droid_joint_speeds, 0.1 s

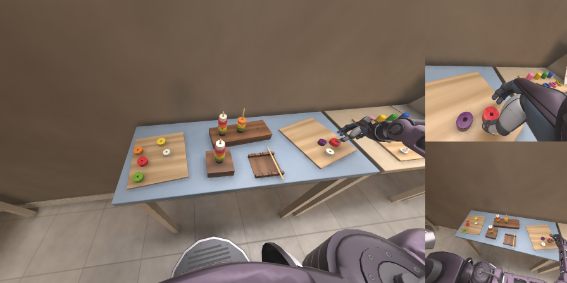R joints 79 97 -94 76 96 -33 33, 406 -617 923, 28 25 -93, 66 -75 0, 40, tips 13 13 104, 20 66 106, 5 65 106, -8 34 56, -18 32 50. Torso joints 636. Base. Camera 126 -20 1354, 64 -13 -76, -20 -98 0

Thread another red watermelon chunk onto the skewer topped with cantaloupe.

[-0.05, -0.07, -0.16, -0.22, 0.38, 0.17, -0.35, 0.50, 0.000, 0.000, 0.000, 0.000, 0.000, 0.000, 0.000, 0.000, 0.000, 0.000, 0.000, 0.000, 0.000, 0.000, 0.000, 0.000, 0.000, 0.000, 0.00]
